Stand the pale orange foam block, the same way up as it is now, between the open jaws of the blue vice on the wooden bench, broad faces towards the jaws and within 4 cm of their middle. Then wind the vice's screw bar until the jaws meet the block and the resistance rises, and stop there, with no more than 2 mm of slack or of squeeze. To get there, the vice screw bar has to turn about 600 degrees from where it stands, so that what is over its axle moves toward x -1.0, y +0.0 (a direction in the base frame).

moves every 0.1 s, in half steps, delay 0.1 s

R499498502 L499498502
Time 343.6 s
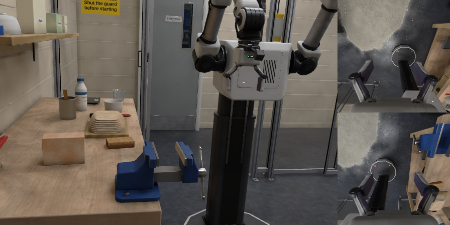C514 R563543501500600500401500484096e552450570 L685524521500600500401500484096e673446596

R489500504500502500500
R472504507500508500500
R445510510500514500500
R420514511500522500500 L498498504
R404518513497526501500
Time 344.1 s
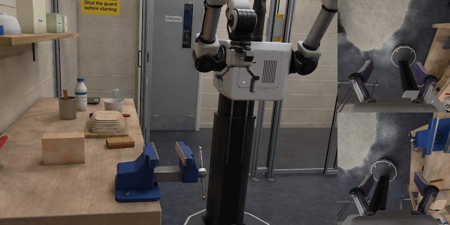C514 R553545502500600500400500494096e541450569 L686524520500600500401500484096e674446596

R396520516499528502500
R393520517499530502500
R393520517498530504500
R394520515498530504500
R394520515500530504500
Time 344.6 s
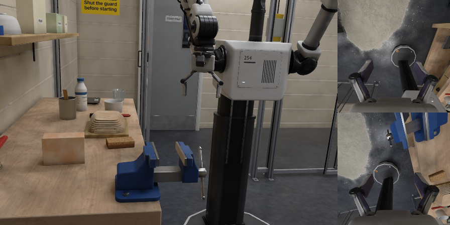C514 R524551506501600499402501521096e509455573 L685524520500600500401500484096e674446596

R396520516500530504500
R393520517500530504500
R393520517500530504500
R396520516500530504500
R396520516500528504500
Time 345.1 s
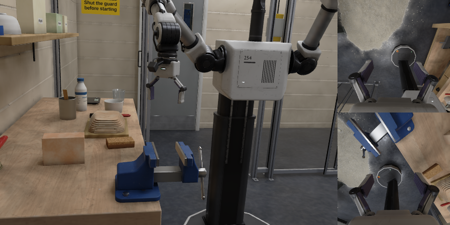C514 R496557509500600499411501547096e482470581 L685524520500600500401500484096e674446595

R396522516500528504500
R396522516500530504500
R394522515500532504500
R393524517500530504500
R395524518500530504500
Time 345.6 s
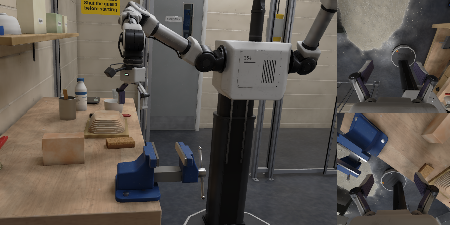C514 R468564513499600498427501568096e463490590 L685524520500600500401500484096e674446595

R395524518500530504500
R398524517500530504500
R398526517500530504500 L503500503
R396528516500530504500
R395530518498530504500
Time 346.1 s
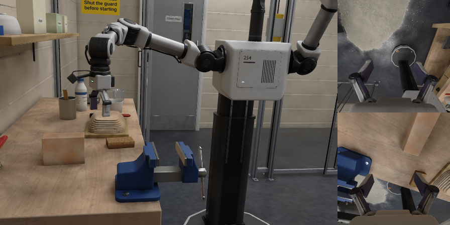C514 R440572516498600499448500586096e457503593 L685524521500600500401500484096e674446595

R398532517498530504500
R405536515500528504500
R412536514500526504500
R433534511500522504500
R459530508498516504500
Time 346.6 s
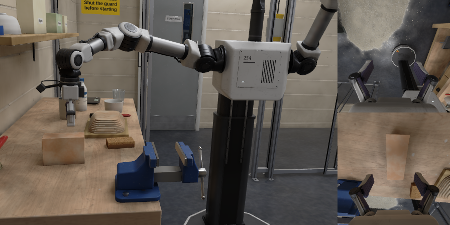C514 R416582519498600499471500596096e460507583 L685524520500600500401500484096e674446595

R480518504498508504500
R494504504498504504500
hold
hold
hold
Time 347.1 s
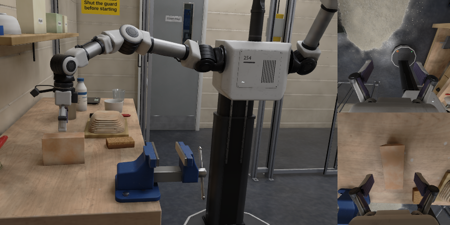C514 R413585519496600499475500597096e461509581 L685524521500600500401500484096e674446595

hold
R504496506
R505494509
R507494510
hold
hold
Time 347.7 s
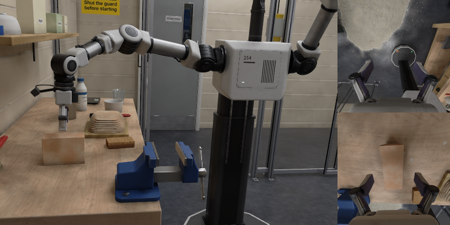C514 R413585520496600499475500597096e460509582 L685524520500600500401500484096e674446595

hold
R512506503
R517518501
R514532502500498500500
R509542504500498500484
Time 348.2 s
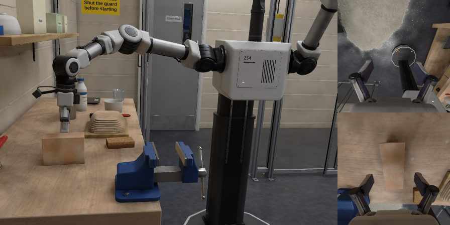C514 R415588519496600499475500597096e460510582 L685524521500600500401500484096e674446595

R505538504
R503528503500500500500
R503512503
R504502506
hold
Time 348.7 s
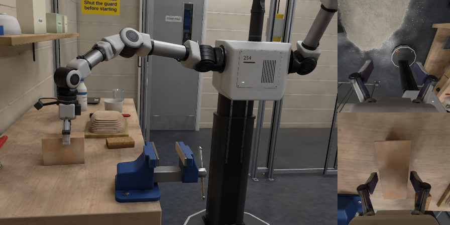C514 R415596519496600499474499597080e461512579 L685524520500600500401500484096e674446595

R504496506500500500471
hold
R503496503
hold
hold
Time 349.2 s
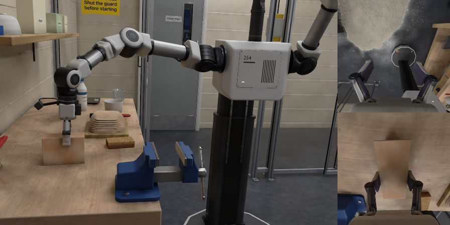C514 R415596520496600499474500597059e461512579 L685524521500600500401500484096e674446595

hold
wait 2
R503478503
R503454503
R505422504
R506398505
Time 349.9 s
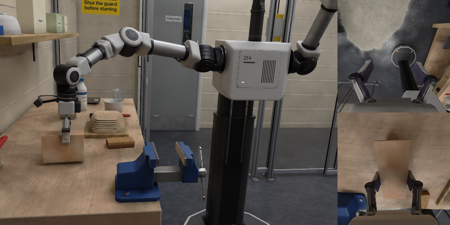C514 R415592519496600499474500597059e461511581 L685524520500600500401500484096e674446595

R506386505
R506384507500498500500
R505390504500486500500
R511400501500474500500
R538428489502464501500
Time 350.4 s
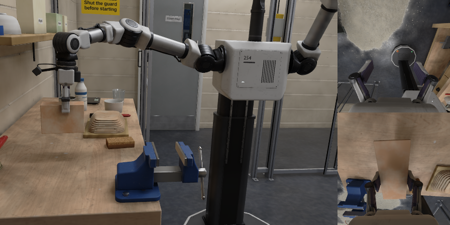C514 R415562519496600498468500595059e461499587 L685524521500600500401500484096e674446595

R568460476502462501500
R585486469500460500500
R591498465498460499500
R594504464499462497500
R594504464499460497500
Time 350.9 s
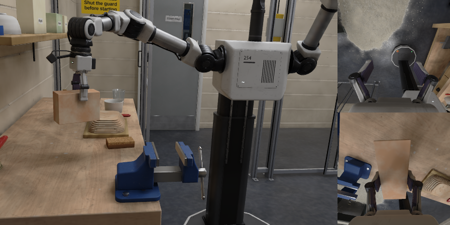C514 R434556511496600498437499577059e465491586 L685524520500600500401500484096e674446595

R593504466498460499500
R593504466498460499500
R594504464499460497500
R594504464499462497500
R594504464499462497500
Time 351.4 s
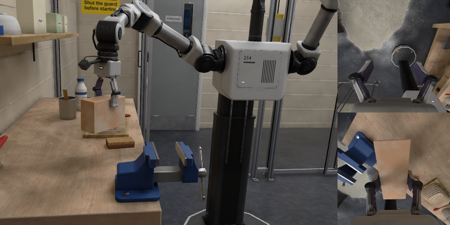C514 R458557500497600497413499549059e474482577 L685524521500600500401500484096e674446596

R592504463498460499500
R594506464498460499500
R594506464498460499500
R592504463499460497500
R592504463499462497500
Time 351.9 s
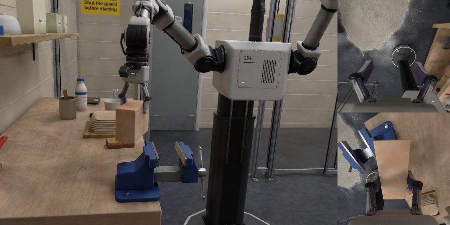C514 R482560490498600496401499515059e491475565 L685524520500600500401500484096e674446596

R592504463498462499500
R586504467498464499500
R569502475499474497500
R548502482499486497500
R524500491
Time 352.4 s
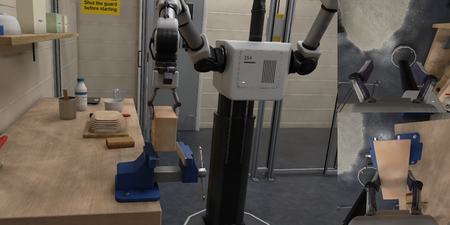C514 R503561481500600496401500485059e506474555 L685524520500600500401500484096e673446596

R509498500
R503496503498500499500
hold
R503498503
R501510503
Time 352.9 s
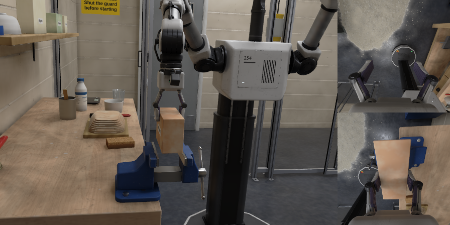C514 R505562480501600495401500484059e507474555 L685524521500600500401500484096e674446596

R499526502
R499540502
R501548503500498500500
R503548503
R503546503
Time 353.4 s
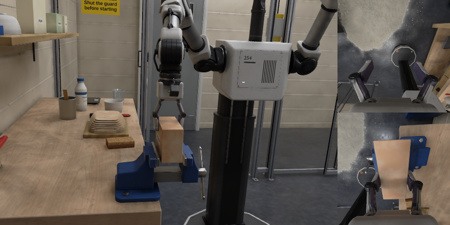C514 R504570480501600496401500484059e507478552 L685524520500600500401500484096e674446596

R503534503
R502524505
R502516505
R502512505
R501504503
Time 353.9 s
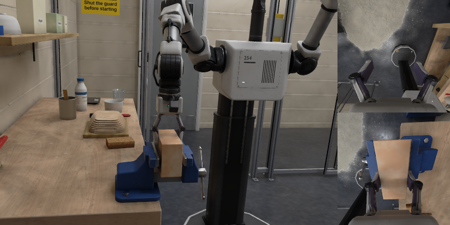C514 R504580480501600496401500483059e507482548 L685524521500600500401500484096e674446596

hold
hold
hold
R501500503500500500520
hold
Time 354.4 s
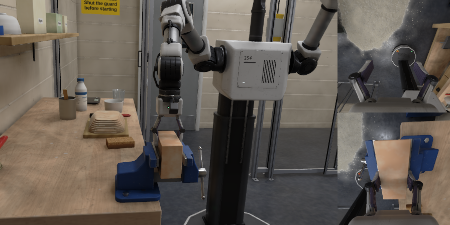C514 R504581480501600496401500483060e507483548 L685524521500600500401500484096e673446596

hold
R503496503
hold
hold
R501486503499500502500
R501470503499500506500
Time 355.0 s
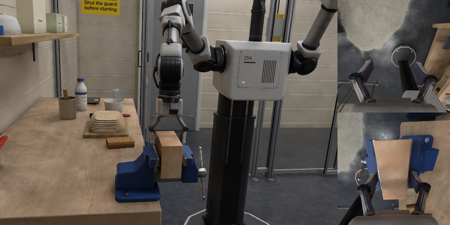C514 R504581480501600496401500483079e507483548 L685524521500600500401500484096e674446596

R505458503498502514500
R512450503497502525500
R524454505496502533500
R541468506494500537500
R552484506494500537460
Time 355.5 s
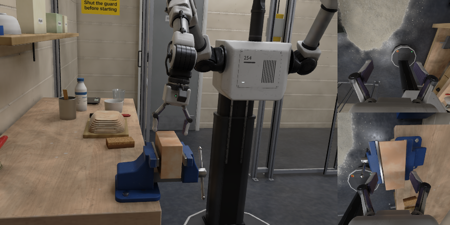C514 R508570480481598493403480485079e518473550 L685524521500600500401500484096e674446596

R555494505494502537460
R555498505494502537460
R557498506496502538460
R557500506497502536464
R556504508495500535500
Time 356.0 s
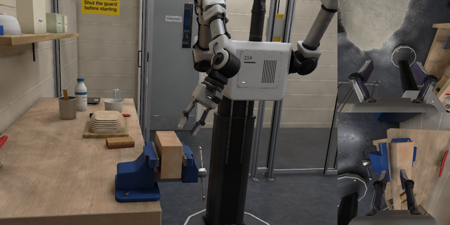C514 R522569481448585489416447488013e545472546 L685524520500600500401500484096e673446596

R549516507494500537500
R540530505494502537500
R527542504495502535500
R513550501495500535500
R502554501494500537500
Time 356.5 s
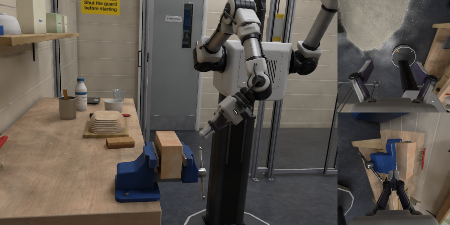C514 R533575481425565486435424492000e564482543 L686524521500600500401500484096e673446596

R498556504494502537500
R498550504495500531500
R498542504495500524500
R497526503498500514500
R498510504
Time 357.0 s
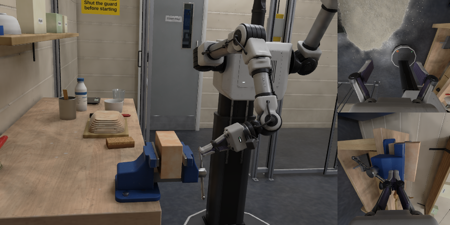C514 R533590481409538485462408496000e572506535 L686524520500600500401500484096e673446596

R498502504
hold
R499498502
hold
hold
R496498500
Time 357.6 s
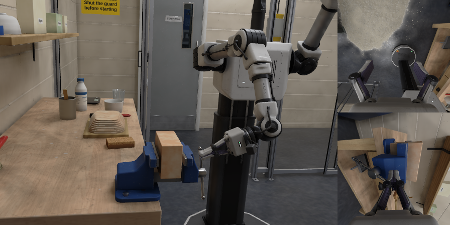C514 R533591481409538485463407496000e572506535 L686524521500600500401500484096e673446596

hold
R497500501
R499500502499500502500
R499498502
hold
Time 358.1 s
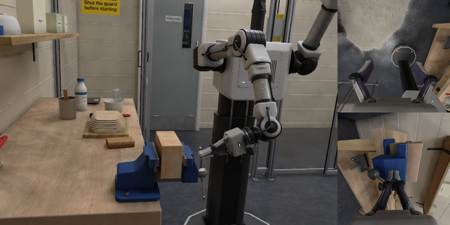C514 R533591481408537485463407496000e571507535 L685524521500600500401500484096e673446596

R499498513
R496500527
R492508545
R491520558
R489544566
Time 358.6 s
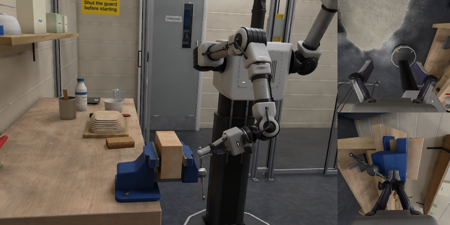C514 R532592487408537484463407496000e573504536 L686524520500600500401500484096e673446596

R489564561
R493584539
R496594509
R502596477
R507586446
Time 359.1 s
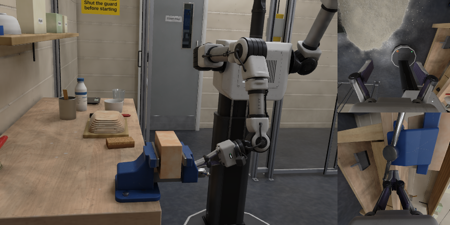C514 R530608496408536484464407497000e573516534 L686524521500600500401500484096e673446596

R512556422
R513524409
R514488407499498497500
R512458413
R506428434
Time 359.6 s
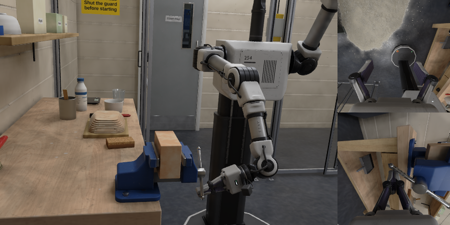C514 R533619474408537486463407496000e568541533 L686524521500600500401500484096e674446596

R501410461
R498402495
R492402523
R487414551
R484432577
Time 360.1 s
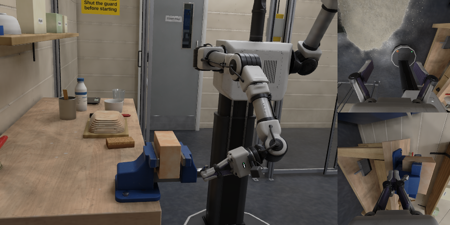C514 R533597470409537484463407496000e569516533 L686524520500600500401500484096e673446596

R482466591
R482496595
R484530592
R485556579
R491580553
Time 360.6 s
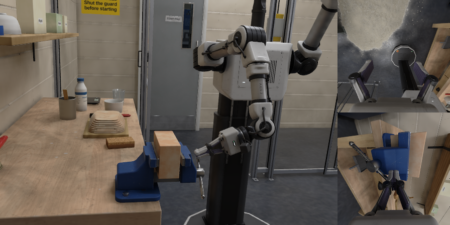C514 R530594489409537483463407496000e571504536 L685524520500600500401500484096e673446596

R495592524
R500596491
R503594464
R508572435
R513544415
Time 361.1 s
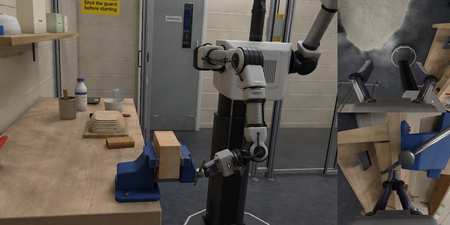C514 R529616492408536485464407497000e570525533 L686524521500600500401500484096e674446596

R514508407
R514474407
R509442423
R505420445
R500406476
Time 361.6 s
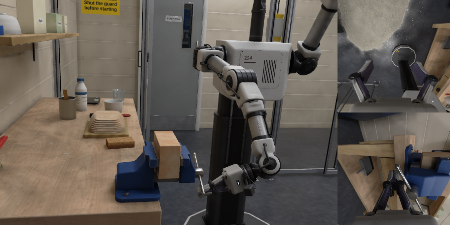C514 R532614469408537486463407496000e567538532 L686524520500600500401500484096e674446596

R496400505
R490412531
R489430548
R489454552
R490472550
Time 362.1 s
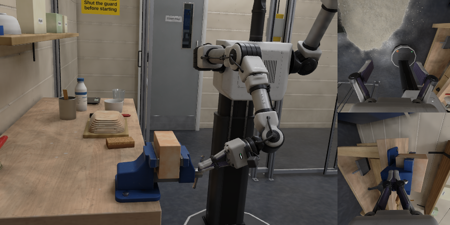C514 R532595472409537484463407496000e568516533 L685524521500600500401500484096e673446596

R491486542
R494492532
R495496524
R496498518
R499498513
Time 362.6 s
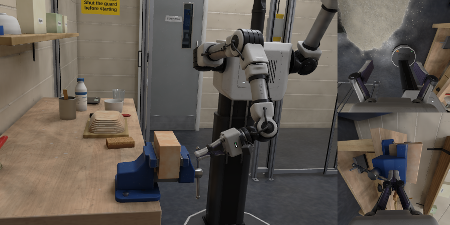C514 R530591481408537485463407496000e569506535 L685524520500600500401500484096e673446596

hold
hold
hold
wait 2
R500500504
hold
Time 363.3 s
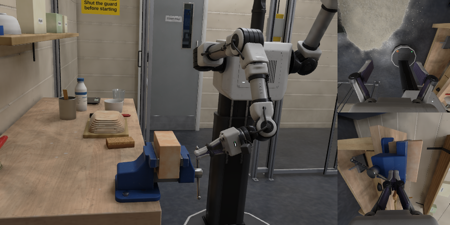C514 R529591482408537485463407496000e569506535 L685524521500600500401500484096e673446596

hold
hold
R515488500502500496500
R533474500502500492500
R550448501501500487500
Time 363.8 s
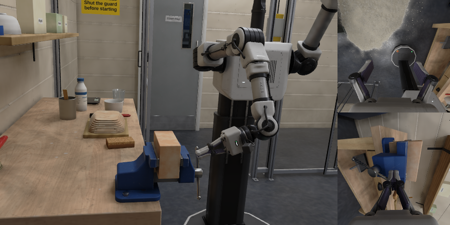C514 R533589482409539485461408495000e571503536 L685524520500600500401500484096e673446596

R557426504503500484540
R556414508502500481540
R548414511502502481540
R533430511503502484540
R518452508502502490537
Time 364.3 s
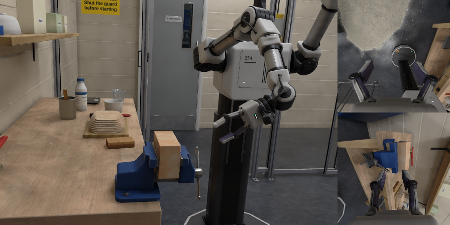C514 R546570483416552486448415494046e578488544 L686524521500600500401500484096e673446596

R506476505
R501490503501500498500
hold
hold
hold
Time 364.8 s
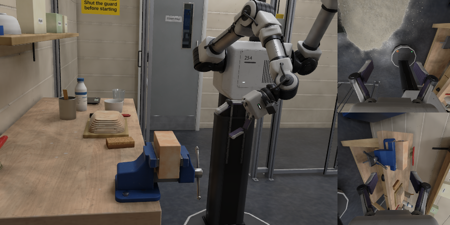C514 R547566484417555487446416493080e579482548 L686524520500600500401500484096e673446596

hold
hold
R497500503
hold
hold
hold
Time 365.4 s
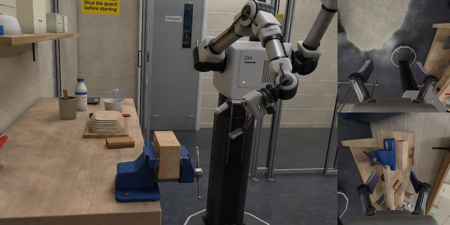C514 R547566484417555487446416493080e579482548 L686524521500600500401500484096e674446596

hold
hold
R499498502
hold
hold
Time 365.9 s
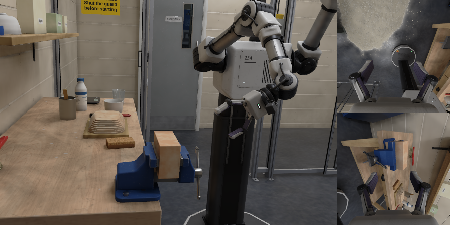C514 R547566484417555487446416493080e579482548 L686524521500600500401500484096e673446596

hold
hold
hold
hold
hold
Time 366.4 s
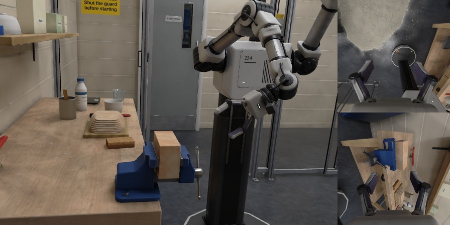C514 R547566484417555487446416493080e579482548 L686524521500600500401500484096e673446596

done
